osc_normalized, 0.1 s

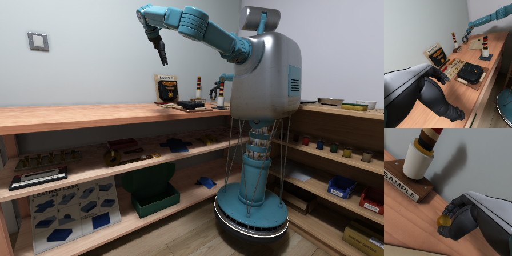R 684 -345 870, 0 0 -100, 98 -19 0, 26, tips 15 25 124, 24 66 125, 7 67 125. L 356 450 1102, -19 -28 -94, -82 58 0, 81, tips 15 1 124, 21 -95 126, 5 -95 125. Base. Camera -459 1005 996, 70 -67 -24, -68 -73 5

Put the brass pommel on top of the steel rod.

[-0.049, 0.044, 0.093, -0.001, -0.001, 0.100, 0.76, -0.001, 0.016, -0.005, -0.002, -0.010, -0.003, -0.002, -0.006, -0.003, 0.000, 0.000, 0.000, 0.000, 0.000, 0.000, -0.68, 0.000, 0.000, 0.000, 0.000, 0.000, 0.000, 0.000, 0.000, 0.000, 0.000, 0.000, 0.000]
